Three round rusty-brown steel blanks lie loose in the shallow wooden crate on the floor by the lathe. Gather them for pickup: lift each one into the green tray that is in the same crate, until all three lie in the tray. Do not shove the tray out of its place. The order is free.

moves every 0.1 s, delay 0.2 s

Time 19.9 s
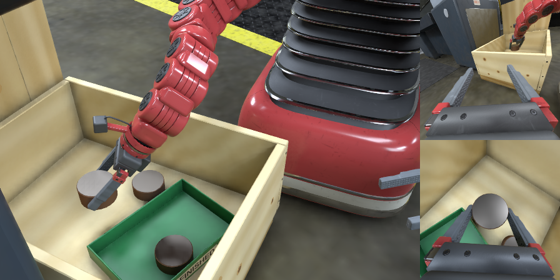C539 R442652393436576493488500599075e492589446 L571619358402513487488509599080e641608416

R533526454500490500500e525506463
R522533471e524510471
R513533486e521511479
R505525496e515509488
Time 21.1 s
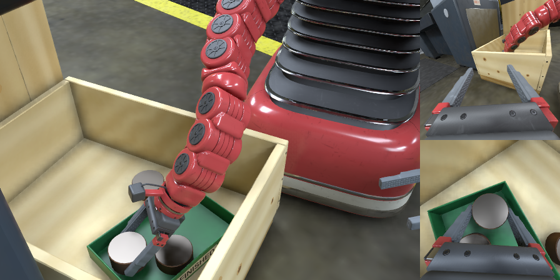C539 R457671371439577482471500596076e507595427 L571619358402513487488509599080e641608416

hold
hold
hold
hold
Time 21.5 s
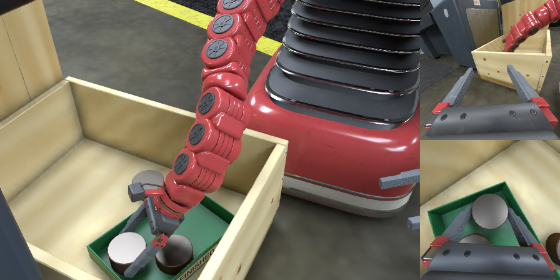C539 R457671371438577482471500596080e507595427 L571619358402512487488509599080e641608416

hold
R500500500
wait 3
R501494501
R503489501
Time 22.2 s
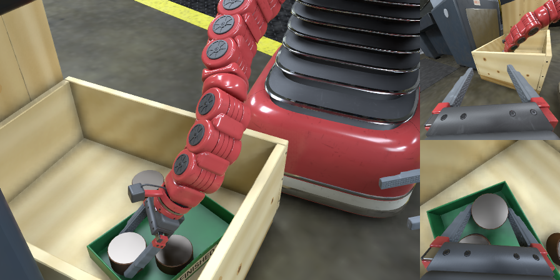C539 R457672371438577482471500596080e508595426 L571619358402512487488509599080e641608416

R504480502e487485506
R506472502
R510463506500502499500
R512458511500505499500e484477512
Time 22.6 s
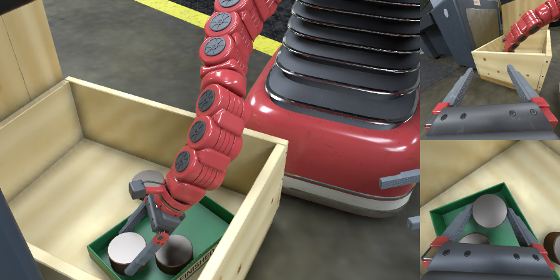C539 R457669371438577482471500596080e506594428 L571619358402512487488509599080e641608416

R512462522501511497500e488484514
R511471532501516496500e493495515
R508481540500521495500e495499514 L500499500
R508489544500523494500
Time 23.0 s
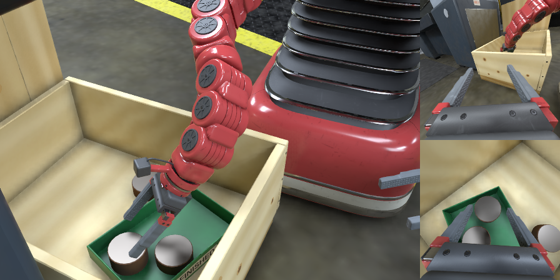C539 R461657374439577484475500597080e500586432 L571619358402512487488509599080e641608416

R507495545500524494500
R507499546500524494500 L500499501
R506502547500524494500
R507505548500523494500
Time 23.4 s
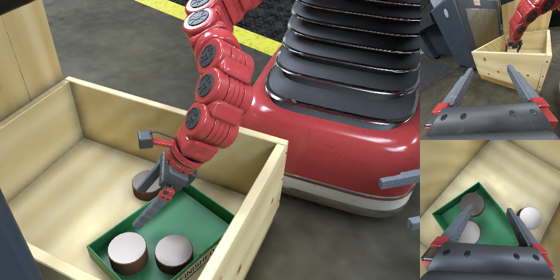C539 R464653387441581498498501600080e498585437 L571619358402512487488509599080e641608416

R506509552500521494500
R505513555500517495500 L500499500
R502519552500511497500
R498524545
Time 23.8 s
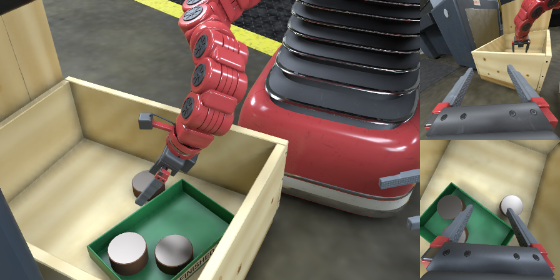C539 R466654403447584511523501597080e496586443 L571619358402512487488509599080e641608416

R496524531
R495519519
R496511507
hold
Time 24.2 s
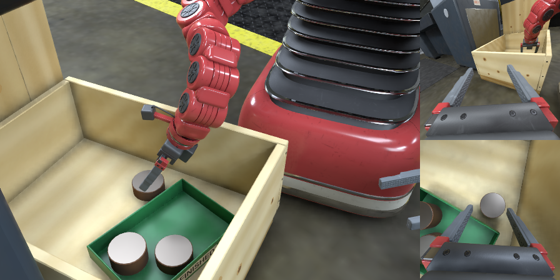C539 R466661418451586516532500595080e495589454 L571619358402512487488509599080e641608416

hold
hold
R500499501
hold
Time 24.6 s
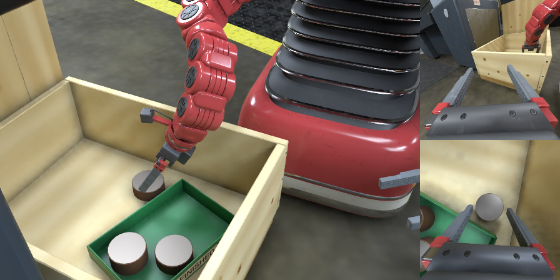C539 R465664420451586516532500595080e495590455 L571619358402512487488509599080e641608416

R499501501
R498505501
R495511501
R493517502
R492519502
R494518502500500500500
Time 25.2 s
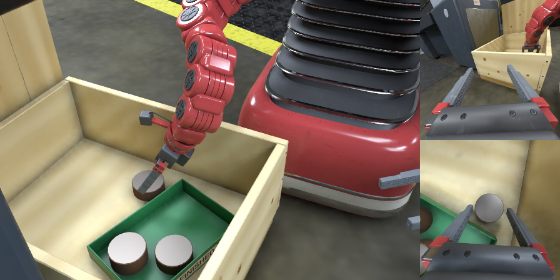C539 R464667420451586517532500595080e495590455 L571619358402512487488509599080e641608416

R494515503
R496510502
R497506500
hold
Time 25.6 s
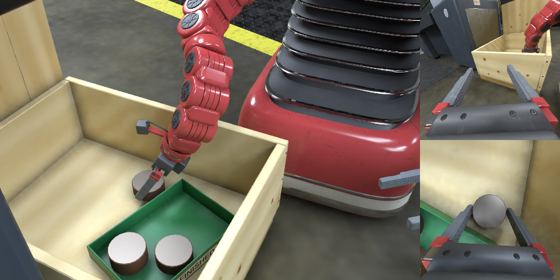C539 R462673421451586517532499595080e495594455 L571619358402512487488509599080e641608416

hold
hold
R500499500500500500483
hold
hold
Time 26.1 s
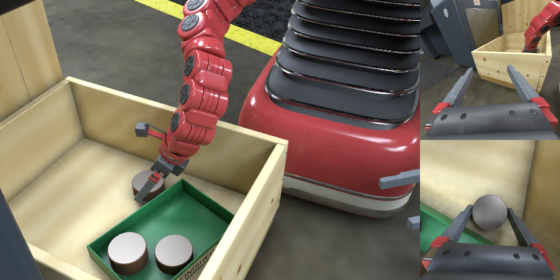C539 R461674421451586517532500595080e495594454 L571619358402512487488509599080e641608416

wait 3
R500497501
R500494501
R500487501
R500477500
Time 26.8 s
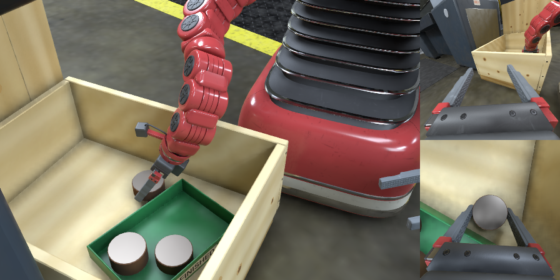C539 R461674421451586517532500595075e495594454 L571619358402512487488509599080e641608416

R500468499
R500464499
R500464499e498487505
R500470500
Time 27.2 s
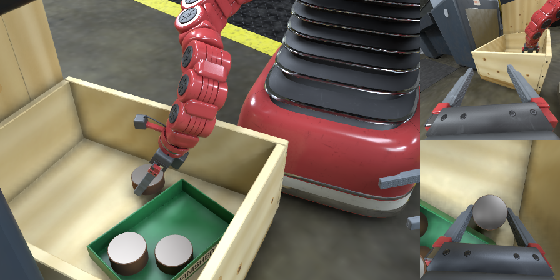C539 R462668421452586517532500595075e494591455 L571619358402512487488509599080e641608416

R500479499
R499488500
hold
hold
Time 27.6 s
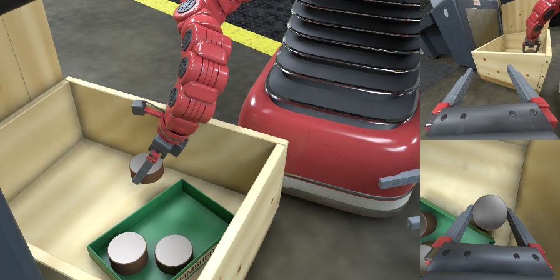C539 R461660421452586517532499595075e493588457 L571619358402512487488509599080e641608416

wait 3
R501496499
hold
hold
R504492496500499501500
R507487492500497501500
R514483484500492501500
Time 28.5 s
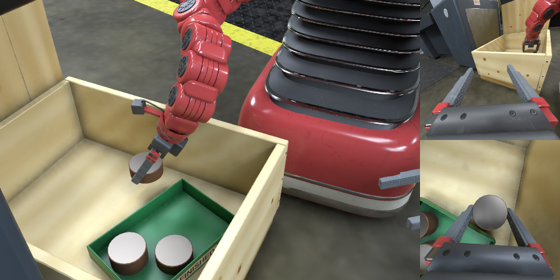C539 R461660421451586517532499595075e493588457 L571619358402513487488509599080e641608416

R519482477500487500500
R525484470500482500500
R530486464500478500500
R533491461500476500500
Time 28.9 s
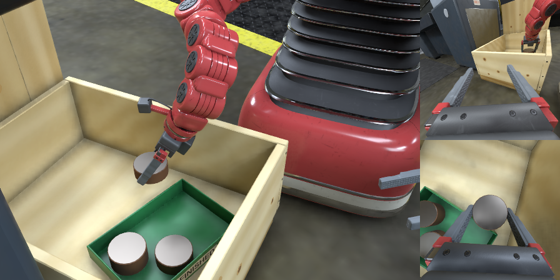C539 R466656416450586512523500597075e494586455 L571619358402512487488509599080e641608416

R533497460500475500500
R530510464500476500500e512508487
R526522469500478500500e512514489
R519532479500485500500
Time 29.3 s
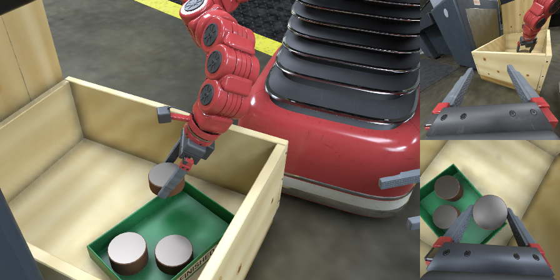C539 R476654404448586499497499600075e496584451 L571619358402512487488509599080e641608416

R511535490
R505531498
R502524501
R501516501
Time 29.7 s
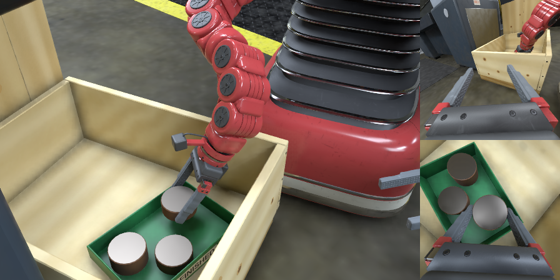C539 R481665396449586491480499598075e500590447 L571619358402513487488509599080e641608416

R502511500e502504498
R500506501e500501497
R499505501499500500510e498499497
Re497497498
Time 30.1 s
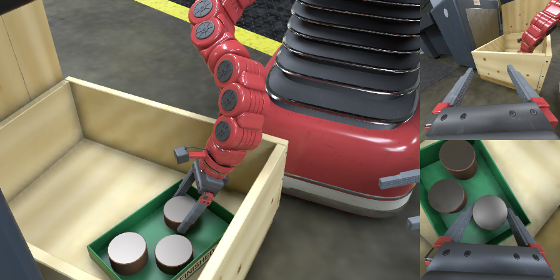C539 R481672397449586491480499598075e502594447 L571619358402513487488509599080e641608416

R501500500
R501501501500500500500
hold
hold
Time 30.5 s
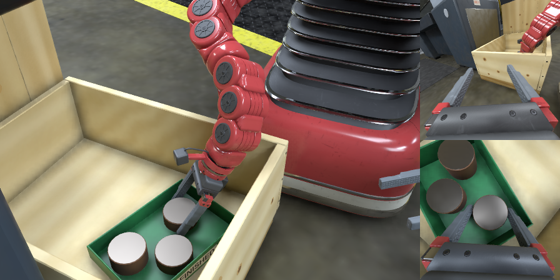C539 R481673397449586490480500598080e501593446 L571619358402512487488509599080e641608416

hold
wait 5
R500494500
R500488500
R500479500
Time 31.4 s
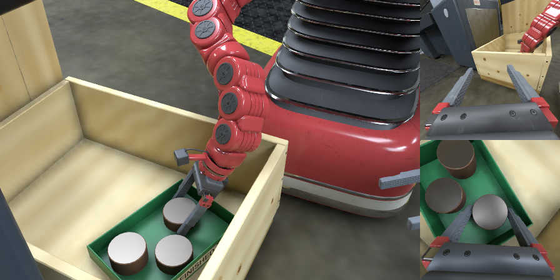C539 R481673397449586490480500598080e501594446 L571619358402512487488509599080e641608416

R500471501e496488505
R499460501e496486507
R500450501e499488509
R499440499e497482506
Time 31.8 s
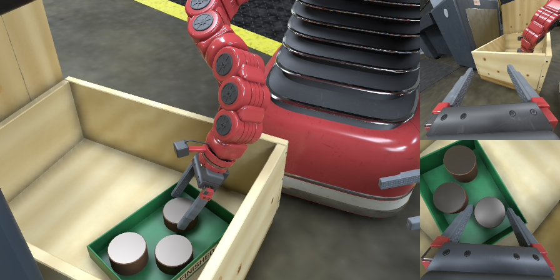C539 R482667397449586490480500598080e500591447 L571619358402512487488509599080e641608416

R499434499e495477502
R498436500e493475499
R498442500e492475496
R498456500e491476495
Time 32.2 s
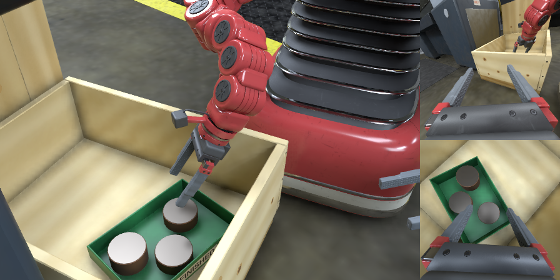C539 R482648397450586489480500598080e499585449 L571619358402512487488509599080e641608416

R498469501e490476493
R499482500e492482494
hold
hold
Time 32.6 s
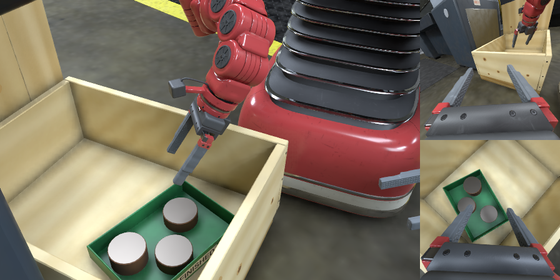C539 R482634396449585489480500598080e496577448 L571619358402512487488509599080e641608416

hold
hold
hold
hold
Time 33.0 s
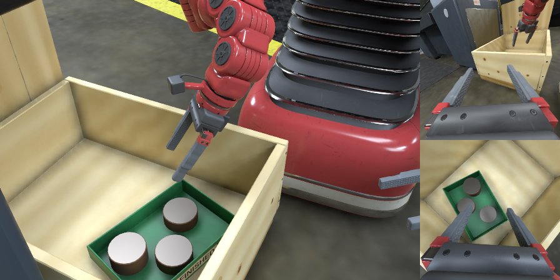C539 R481633397449586490480500598080e495575448 L571619358402512487488509599080e641608416

hold
hold
hold
hold
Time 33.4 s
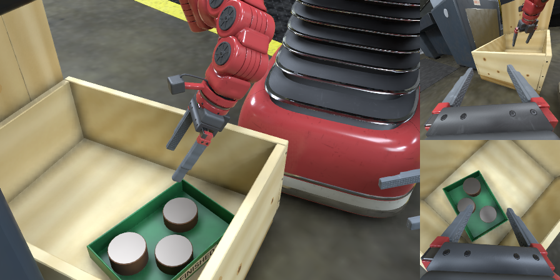C539 R481633397449586490480500598080e495575448 L571619358402512487488509599080e641608416

hold
hold
hold
hold
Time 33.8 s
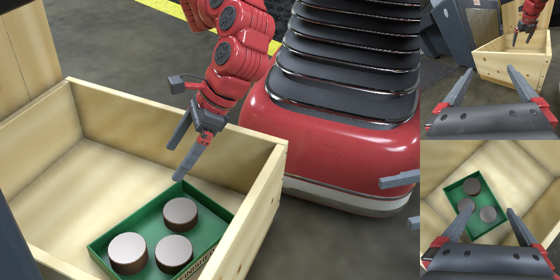C539 R481633397449586490480500598080e495575448 L571619358402512487488509599080e641608416

done
